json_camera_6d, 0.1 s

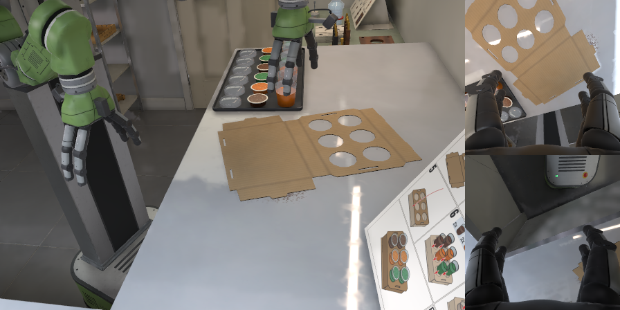R -256 2 772, 9 82 57, 53 -52 67, 126, tips 18 -74 147, 18 74 147, -18 74 147, -18 -74 147. L 136 -178 858, 9 82 57, -52 52 -67, 126, tips 18 74 147, 18 -74 147, -18 -74 147, -18 74 147. Base. Camera 545, -9 -82 -56
{"right": {"position": [-0.256, 0.002, 0.772], "rotation": [-0.846, -0.235, 0.479, 0.525, -0.524, 0.670], "gripper": 0.126, "thumb": [0.018, -0.074, 0.147], "index": [0.018, 0.074, 0.147], "middle": [-0.018, 0.074, 0.147], "ring": [-0.018, -0.074, 0.147]}, "left": {"position": [0.136, -0.178, 0.858], "rotation": [0.846, 0.234, -0.479, -0.525, 0.523, -0.671], "gripper": 0.126, "thumb": [0.018, 0.074, 0.147], "index": [0.018, -0.074, 0.147], "middle": [-0.018, -0.074, 0.147], "ring": [-0.018, 0.074, 0.147]}, "base": [0.000, 0.000, 0.000]}

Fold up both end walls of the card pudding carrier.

{"right": {"position": [-0.254, 0.021, 0.784], "rotation": [-0.846, -0.235, 0.479, 0.525, -0.524, 0.670], "gripper": 0.126, "thumb": [0.018, -0.074, 0.147], "index": [0.018, 0.074, 0.147], "middle": [-0.018, 0.074, 0.147], "ring": [-0.018, -0.074, 0.147]}, "left": {"position": [0.138, -0.159, 0.871], "rotation": [0.846, 0.235, -0.479, -0.525, 0.524, -0.670], "gripper": 0.126, "thumb": [0.018, 0.074, 0.147], "index": [0.018, -0.074, 0.147], "middle": [-0.018, -0.074, 0.147], "ring": [-0.018, 0.074, 0.147]}, "base": [0.000, 0.000, 0.000]}
